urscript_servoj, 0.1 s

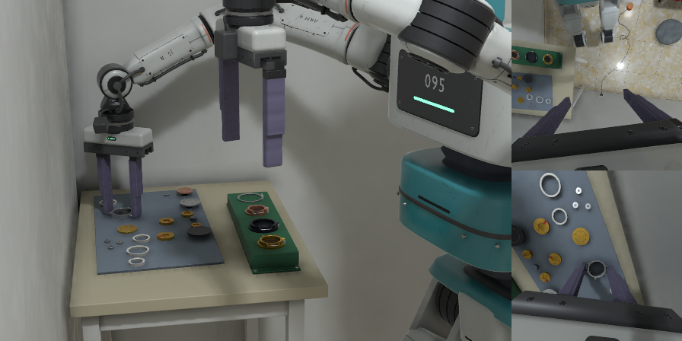R joints -62 123 27 65 -57 64 -54, 483 -552 821, 0 0 -100, 72 -70 0, 52. L joints 117 6 -88 73 -65 102 -109, 440 -16 1088, 0 0 -100, 0 100 0, 128. Torso joints 309. Base. Camera 902 1015 1414, -39 -87 -31, -91 42 -1
servoj([-1.0762, 2.1476, 0.4715, 1.1371, -0.9972, 1.1175, -0.9404]) # right
rq_move(152) # right
servoj([2.0452, 0.1032, -1.5322, 1.2776, -1.1366, 1.7808, -1.9096]) # left
rq_move(0) # left
set_torso([0.309])
set_base([0.000, 0.000, 0.0000])

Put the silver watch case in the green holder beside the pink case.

servoj([-1.0637, 2.1465, 0.4684, 1.1407, -0.9995, 1.1253, -0.9385]) # right
rq_move(160) # right
servoj([2.0453, 0.1035, -1.5321, 1.2784, -1.1366, 1.7806, -1.9092]) # left
set_base([0.000, 0.000, -0.0003])
